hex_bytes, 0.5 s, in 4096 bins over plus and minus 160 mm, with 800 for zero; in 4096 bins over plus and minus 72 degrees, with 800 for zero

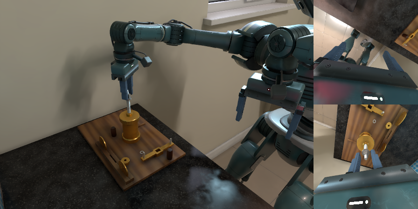R -105 373 679, -1 100 -1, -32 -1 -95, 30. L 266 338 451, 0 100 0, -79 0 61, 110. Base. Camera 586, 0 52 85, 100 1 0

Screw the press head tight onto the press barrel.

80B7FC7FF8008007E1FED800800800800800800000800800800
